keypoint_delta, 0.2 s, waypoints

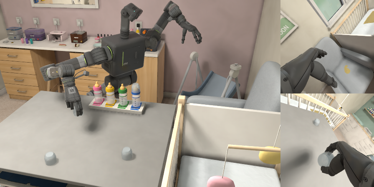R -347 717 1147, 0 100 0, 41 0 -91, 46, tips 14 15 124, 24 76 125, 7 77 126, -10 43 56, -22 42 51. L 328 501 1648, 14 98 -11, -77 18 62, 96, tips 15 12 123, 21 -106 124, 4 -106 125, -13 -107 122, -28 -104 102. Base. Camera 848, -1 47 88, 100 2 0

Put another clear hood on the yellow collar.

R531479553491499478508499524t502527494i498486497m500487497r500499500l500500500 L500500500 B500500500
